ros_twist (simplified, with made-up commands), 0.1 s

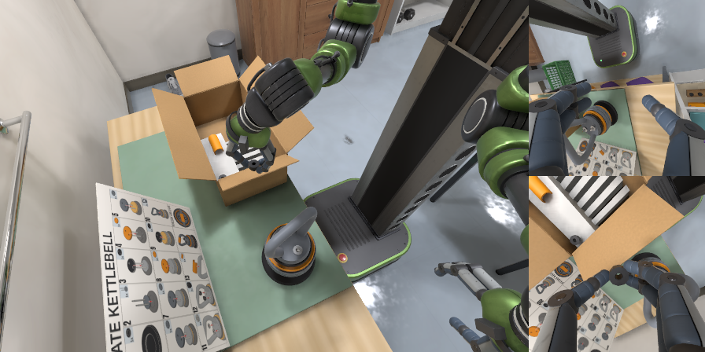R 480 -21 283, 0 -3 -100, -83 56 -2, 18, tips 0 -17 144, 12 18 146, -12 18 146. L 264 390 263, -15 -40 -90, 30 85 -43, 70, tips 0 44 145, 12 -43 147, -12 -43 147. Base. Camera 575 333 776, -18 -52 -83, -92 40 -5

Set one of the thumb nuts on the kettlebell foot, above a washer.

right_twist: {linear: {x: -0.029, y: 0.209, z: 0.014}, angular: {x: -0.12, y: 0.00, z: 0.68}}
right_gripper: {position: 0.003}
right_thumb: {thumb_x: 0.000, thumb_y: 0.000, thumb_z: 0.000}
right_index: {index_x: 0.000, index_y: 0.000, index_z: 0.000}
right_middle: {middle_x: 0.000, middle_y: 0.000, middle_z: 0.000}
left_twist: {linear: {x: 0.000, y: 0.000, z: 0.000}, angular: {x: 0.00, y: 0.00, z: 0.00}}
left_gripper: {position: 0.070}
left_thumb: {thumb_x: 0.000, thumb_y: 0.000, thumb_z: 0.000}
left_index: {index_x: 0.000, index_y: 0.000, index_z: 0.000}
left_middle: {middle_x: 0.000, middle_y: 0.000, middle_z: 0.000}
cmd_vel: {linear: {x: 0.000, y: 0.000}, angular: {z: 0.00}}
